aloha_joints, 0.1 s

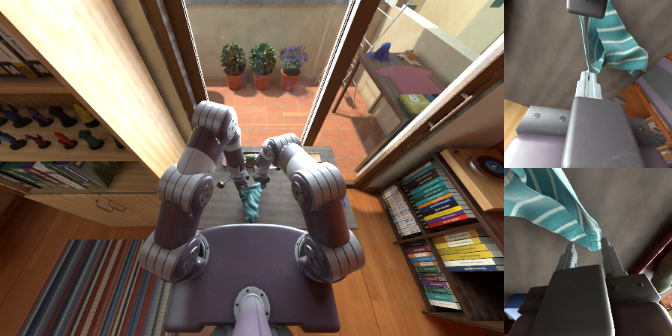R joints -19 53 43 62 0 23 -96, 453 -51 39, -1 -1 -100, 90 44 -1, 44. L joints -22 51 6 116 -1 7 -43, 384 61 127, 0 0 -100, -91 -41 0, 2. Torso joints 832. Base. Head 0 57. Camera 13 0 895, 54 0 -84, 0 -100 0
[-0.380, 0.884, 0.104, 2.020, -0.025, 0.129, -0.744, 0.02, -0.340, 0.924, 0.752, 1.073, -0.008, 0.401, -1.678, 0.46, 0.832, 0.000, 0.000, 0.000, 0.000, 1.001]

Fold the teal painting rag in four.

[-0.380, 0.884, 0.104, 2.019, -0.025, 0.128, -0.745, 0.03, -0.344, 0.932, 0.748, 1.065, -0.015, 0.398, -1.669, 0.31, 0.832, 0.000, 0.000, 0.000, -0.002, 1.001]
